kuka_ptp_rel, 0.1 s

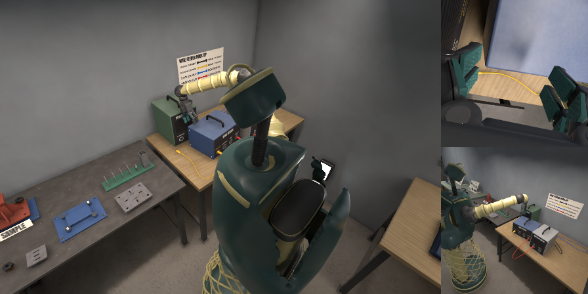R joints 115 35 43 75 -58 -84 110, 838 -358 250, -27 -8 -96, -96 -6 28, 90. Torso joints 780. Base. Camera -216 487 1124, 51 -57 -64, -74 -68 1

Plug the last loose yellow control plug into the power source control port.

PTP_REL {A1 -0.74, A2 0.19, A3 0.32, A4 -0.40, A5 -0.47, A6 0.17, A7 -0.21}
